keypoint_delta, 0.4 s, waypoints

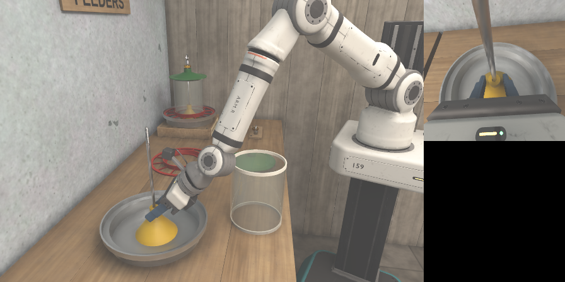R -152 446 638, -72 68 13, 17 -1 99, 38. Base. Camera 1296, 0 37 93, 100 1 0

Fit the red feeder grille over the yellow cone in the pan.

R532469500501501503502501502 B500500500
